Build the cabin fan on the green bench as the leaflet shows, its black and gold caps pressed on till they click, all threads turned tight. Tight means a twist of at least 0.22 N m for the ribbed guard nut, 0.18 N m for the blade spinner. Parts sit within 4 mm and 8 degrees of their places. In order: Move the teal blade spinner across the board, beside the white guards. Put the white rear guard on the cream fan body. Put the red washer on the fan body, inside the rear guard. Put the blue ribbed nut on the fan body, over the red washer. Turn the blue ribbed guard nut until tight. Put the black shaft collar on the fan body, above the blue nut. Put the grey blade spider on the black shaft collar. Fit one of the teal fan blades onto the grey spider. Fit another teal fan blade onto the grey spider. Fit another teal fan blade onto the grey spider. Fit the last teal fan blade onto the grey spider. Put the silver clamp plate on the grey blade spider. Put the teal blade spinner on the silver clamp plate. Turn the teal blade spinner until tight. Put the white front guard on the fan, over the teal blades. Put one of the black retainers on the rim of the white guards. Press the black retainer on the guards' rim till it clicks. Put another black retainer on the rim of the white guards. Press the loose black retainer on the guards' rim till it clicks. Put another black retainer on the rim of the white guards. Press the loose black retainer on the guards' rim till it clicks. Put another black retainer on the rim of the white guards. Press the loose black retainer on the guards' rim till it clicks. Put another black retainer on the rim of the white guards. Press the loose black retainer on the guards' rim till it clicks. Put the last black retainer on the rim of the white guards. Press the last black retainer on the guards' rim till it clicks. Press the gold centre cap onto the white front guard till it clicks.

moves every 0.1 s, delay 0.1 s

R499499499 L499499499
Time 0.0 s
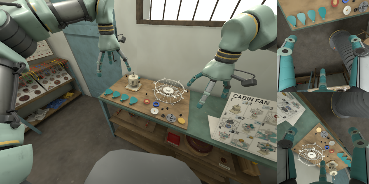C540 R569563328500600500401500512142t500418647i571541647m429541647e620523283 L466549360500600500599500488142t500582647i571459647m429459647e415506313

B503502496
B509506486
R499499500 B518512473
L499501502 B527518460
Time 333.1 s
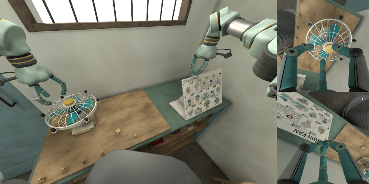C540 R583562374500600500408500460000t500494646i507505647m494506647e586516305 L403566325500600500404500528057t500537646i532481646m468482647e363534273

done
